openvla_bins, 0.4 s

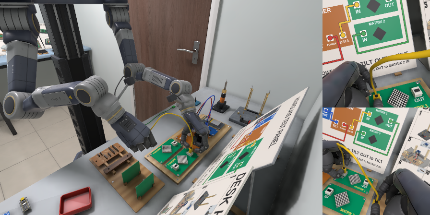R -44 117 551, 25 63 73, 73 37 -57, 0, tips 17 35 106, 19 54 109, 7 45 63, -10 43 56, -22 42 51. L 109 156 608, -24 96 12, -80 -27 53, 11, tips 17 -29 106, 18 -66 108, 7 -43 73, -10 -40 63, -22 -39 56. Base. Camera 491, 1 -85 -53

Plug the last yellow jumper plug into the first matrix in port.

128 128 128 128 128 128 0 128 128 128 128 128 128 128 128 128 128 128 128 128 128 128 141 81 121 129 129 129 28 128 128 128 128 128 128 128 128 128 128 128 130 128 128 129 128 128 128
